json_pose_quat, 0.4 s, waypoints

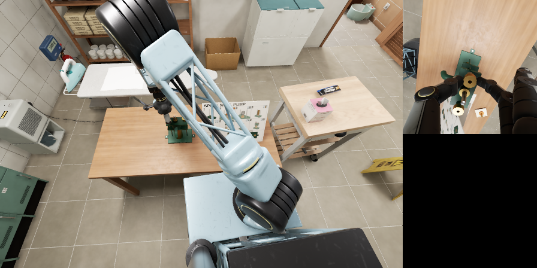R 617 309 1039, 0 0 -100, 98 18 0, 25, tips 0 -25 175, 30 108 171, 0 23 177, -30 113 167. Base. Camera 5 194 1881, 49 -7 -87, -15 -99 0
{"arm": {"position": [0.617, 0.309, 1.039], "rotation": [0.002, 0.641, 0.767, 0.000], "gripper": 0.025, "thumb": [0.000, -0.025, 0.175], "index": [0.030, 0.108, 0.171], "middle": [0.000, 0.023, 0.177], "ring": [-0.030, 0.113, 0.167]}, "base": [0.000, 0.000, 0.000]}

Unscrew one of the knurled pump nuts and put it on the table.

{"arm": {"position": [0.616, 0.309, 1.039], "rotation": [0.001, 0.454, 0.891, 0.000], "gripper": 0.027, "thumb": [0.000, -0.027, 0.175], "index": [0.030, 0.114, 0.166], "middle": [0.000, 0.024, 0.177], "ring": [-0.030, 0.115, 0.164]}}
